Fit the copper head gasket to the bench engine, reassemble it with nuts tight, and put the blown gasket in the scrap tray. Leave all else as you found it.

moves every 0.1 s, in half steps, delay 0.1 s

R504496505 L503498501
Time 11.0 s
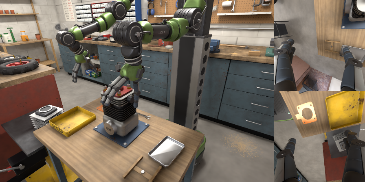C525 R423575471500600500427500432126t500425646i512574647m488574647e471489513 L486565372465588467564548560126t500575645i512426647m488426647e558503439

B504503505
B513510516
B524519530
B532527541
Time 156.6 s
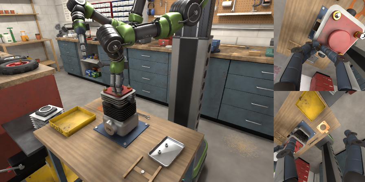C525 R431535458500600500472500596126t500425646i512574647m488574647e494517514 L479568406495600501520501598004t500510647i512491648m488486647e553495431

L498496501501378497500t500490494i500508496m500511496
L500496500502374499500i500508496m500513495
L500496500504374498500t500489495m500514495
L502496499504372500500t500489495i500504498m500515494
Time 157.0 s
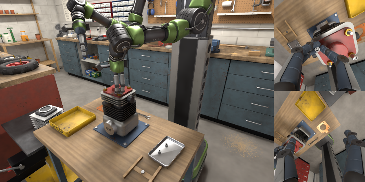C525 R431535458500600500472500596126t500425646i512574647m488574647e494517514 L478569406497600498459501591001t500509645i512495645m488486647e562504435

L501496497504372500500
L504494498503372501500i500502499
L504494498503380501500
L504494500501412502500
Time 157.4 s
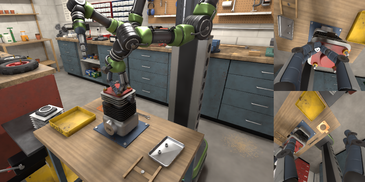C525 R431535458500600500472500596126t500425646i512574647m488574647e494517514 L478569405500600498409501542000t500509645i512497645m488488647e570511441

hold
hold
L503496503501494502500
hold
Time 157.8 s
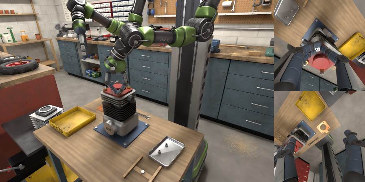C525 R431535458500600500472500596126t500425646i512574647m488574647e494517514 L478569405500600499400500506000t500509645i512496645m488488647e573513444

Lt500488494i500501500
L503496503500502500500t500494497m500507497
L503496503500504500500t500500501i500501500m500501500
L503496503500512500500t500501500i500498500m500498500
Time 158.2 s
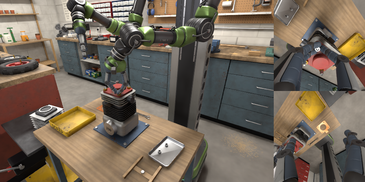C525 R431535458500600500472500596126t500425646i512574647m488574647e494517514 L478569405500600499400500505000t500509645i512496645m488488647e573513444

L502498506500524500500t500503500i500497500m500497500
L502498506498552501500t500503499i500495500m500496500
L505498507498590501500t500507500i500490501m500494500
L508498508496622502500i500488501m500496499
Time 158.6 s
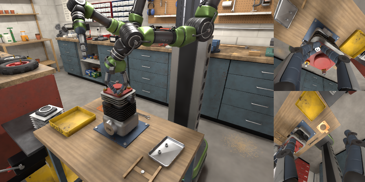C525 R431535458500600500472500596126t500425646i512574647m488574647e494517514 L478568405500600499401500517006t500512645i512494645m488485647e572512443

L508498508496642502500i500487501m500499499
L506498504497648503500i500490501
L503496503500650504500i500498501
L505496502502626504500i500502501
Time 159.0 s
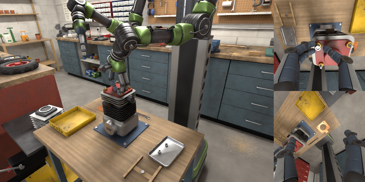C525 R431535458500600500472500596126t500425646i512574647m488574647e494517514 L479569406498600497437501578020t500518646i512480646m488482646e566507438

L506496504503580501500
L507498506502538499500t500503501i500502500
Lt500504501
hold
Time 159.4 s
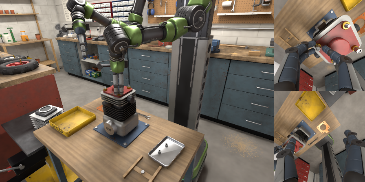C525 R431536458500600500472500596126t500425646i512574647m488574647e494517514 L479568406495600499487500599017t500516645i512482647m488482646e558500433

Lt500505501
L503500501500506500500t500499501i500505500m500504500
L502500499499540503500t500497501m500505500
L504500498499574503500t500497501i500506500
